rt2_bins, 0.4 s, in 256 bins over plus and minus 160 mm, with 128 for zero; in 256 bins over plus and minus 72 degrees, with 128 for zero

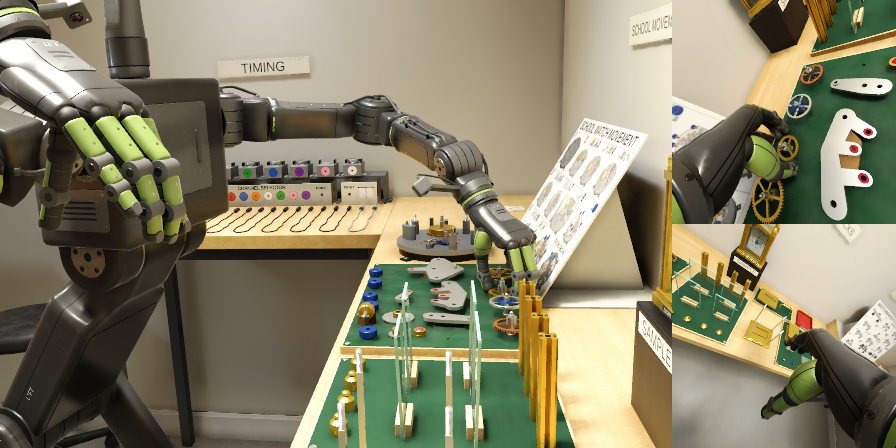R 350 -458 254, 0 0 -100, 100 0 0, 96, tips 15 -12 123, 21 106 124, 4 106 125, -13 107 122, -28 104 102. L 577 144 16, 2 -2 -100, -83 56 -2, 44, tips 15 -17 124, 24 -76 126, 6 -76 126, -10 -40 66, -21 -39 60. Base. Camera 683 -835 344, -36 91 -21, 93 35 -5

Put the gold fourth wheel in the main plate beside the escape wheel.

0 128 128 128 128 128 128 0 128 128 128 128 128 128 128 128 128 128 128 128 128 128 128 128 128 128 128 128 128 198 128 127 128 128 131 128 128 131 128 128 128 128 128 128 128 128 128 128
